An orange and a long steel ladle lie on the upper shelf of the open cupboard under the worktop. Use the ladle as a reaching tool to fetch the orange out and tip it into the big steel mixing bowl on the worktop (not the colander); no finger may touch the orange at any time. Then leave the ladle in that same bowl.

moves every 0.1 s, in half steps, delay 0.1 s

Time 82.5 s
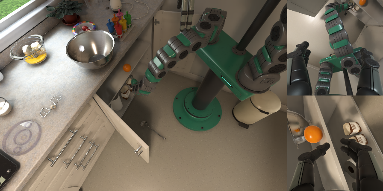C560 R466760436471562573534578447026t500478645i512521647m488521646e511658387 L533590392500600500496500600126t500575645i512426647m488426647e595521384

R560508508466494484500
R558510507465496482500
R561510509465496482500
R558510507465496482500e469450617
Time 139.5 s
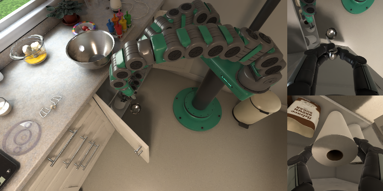C560 R438799419445584501503503400090t500445646i512551647m488552647e488679426 L471691356512599510580496440000t500509644i512492645m488492646e520597356

Rt500499500i500501500m500501500
Rt500499500i500501500m500501500
R501504501t500498500i500502500m500502500
Rt500498500i500502500m500502500
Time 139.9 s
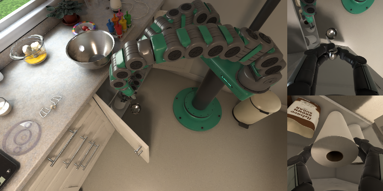C560 R438800419445584501503503400094t500442645i512553646m488554646e488680426 L471691356512599510580496440000t500509644i512492645m488492646e520597357

Rt500497500i500504500m500503500
Rt500497500m500503500
Rt500498500i500502500
Rm500501500
hold
R496500499500500503500t500501500
R490500499499500507500m500499500
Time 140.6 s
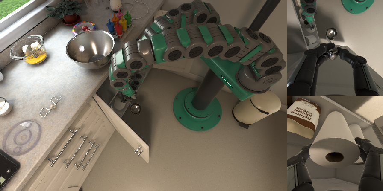C560 R438800419445584501503503400102t500438645i512557646m488559646e488680426 L471691356512599510580496440000t500509644i512492645m488492646e520597357

R486502501499500513500
R483502501499500516500m500498501
R479500500498498517500t500502501
R477500498497498519500m500497501e508528524
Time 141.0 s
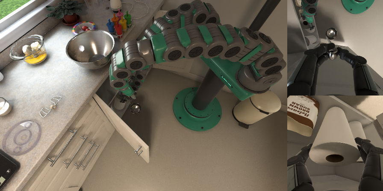C560 R435800419438579501503503400103t500438645i512557646m488559646e490684427 L471691355512599510580496440000t500509644i512492645m488492646e520597356

R477500498497498519500e508530524
R476500500497500519500m500497500e508532521
R477504498497500516500
R479504500497500516500t500505500i500497500
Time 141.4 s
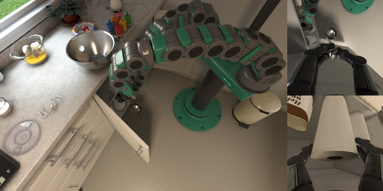C560 R430800419430572499503502400102t500438646i512557646m488559647e491689430 L471691355512599510580496440000t500509644i512492645m488492646e520597356

R476502500498500517500t500508501i500494501m500496501
R473500500498500514500
R477500501498500511500t500506501e500522503
R485502502498500509500i500495501e501516499
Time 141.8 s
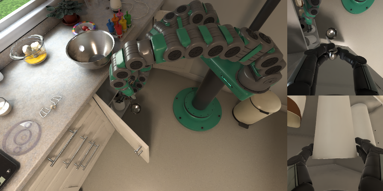C560 R425801419424564498503501400101t500440646i512556646m488559647e492695433 L471691356512599510580496440000t500509644i512492645m488492646e520597357

R493502499500498506500
Rm500497500
Rt500505500i500496500
Rt500504500
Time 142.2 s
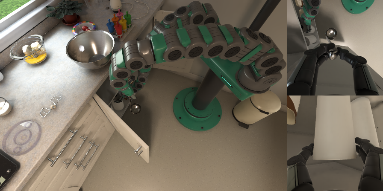C560 R423801419421561498503500400100t500440646i512556647m488558647e492697433 L471691356512599510580496440000t500509644i512492645m488492646e520597357

Rt500503500i500497500m500498500
Rt500501500i500499500m500499500
Rt500499500i500501500m500501500
Rt500498500i500502500m500502500 Lt500490496m500504499
Rt500498500i500502500m500503500
Rt500497500i500503500m500503500
